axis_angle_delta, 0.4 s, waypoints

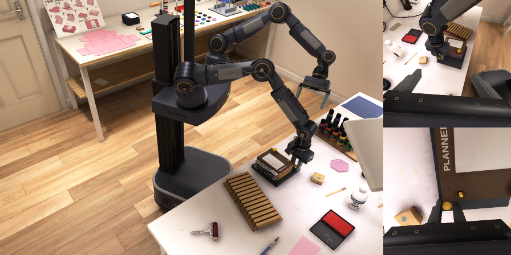R 619 -180 785, 0 0 -100, -90 43 0, 20. L 590 16 1013, -6 -72 -69, -98 17 -10, 110. Base. Camera 623 -1262 1826, -35 69 -64, 89 45 0

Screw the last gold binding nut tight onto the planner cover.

right position: 0.0 0.0 6.0; rotation: -0.06 -0.98 0.16 0.1; gripper: 0.0
left position: 0.0 0.0 0.0
base: 0.0 0.0 0.0
